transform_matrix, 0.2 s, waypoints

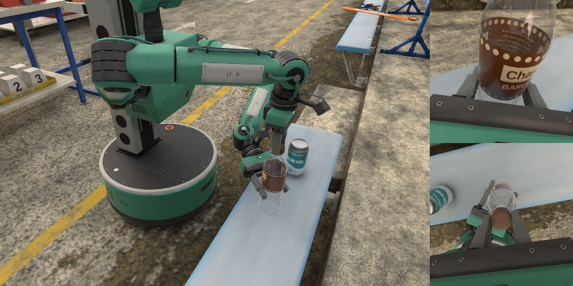R 650 -278 233, 1 0 -100, -3 -100 0, 32. L 659 -285 82, 73 -61 -31, -64 -77 0, 62. Camera 795 -908 673, -39 73 -57, 88 47 0
right matrix: 1.000 -0.027 0.007 0.650 -0.027 -1.000 0.002 -0.278 0.007 -0.003 -1.000 0.233; gripper: 0.032
left matrix: 0.238 -0.636 0.734 0.659 -0.195 -0.772 -0.605 -0.285 0.952 0.001 -0.307 0.082; gripper: 0.062

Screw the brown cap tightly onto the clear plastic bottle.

right matrix: 0.992 -0.122 0.007 0.650 -0.122 -0.992 0.003 -0.278 0.006 -0.003 -1.000 0.228; gripper: 0.000
left matrix: 0.238 -0.636 0.734 0.659 -0.195 -0.772 -0.605 -0.285 0.952 0.001 -0.307 0.083; gripper: 0.057
